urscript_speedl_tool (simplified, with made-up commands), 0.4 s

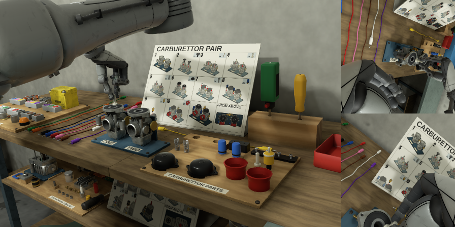R -192 227 979, 1 100 -1, 62 0 79, 0, tips 16 38 135, 18 59 136, 7 47 75, -11 45 66. L -415 116 1093, 28 -18 -94, -47 -88 3, 22, tips 15 -31 134, 25 -69 136, 6 -70 135, -11 -70 131. Base. Camera 1204, -2 30 95, 100 8 0

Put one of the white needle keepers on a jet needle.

right: speedl(in_tool([0.028, -0.001, 0.007, 0.00, 0.00, 0.00]), a=5)
right: rq_move(255)
right: set_thumb([0.000, 0.000, 0.000])
right: set_index([0.000, 0.000, 0.000])
right: set_middle([0.000, 0.000, 0.000])
right: set_ring([0.000, 0.000, 0.000])
left: speedl(in_tool([0.001, 0.000, 0.001, 0.00, 0.00, 0.00]), a=5)
left: rq_move(201)
left: set_thumb([0.000, 0.000, 0.000])
left: set_index([0.000, 0.000, 0.000])
left: set_middle([0.000, 0.000, 0.000])
left: set_ring([0.000, 0.000, 0.000])
set_base([0.000, 0.000, 0.000])
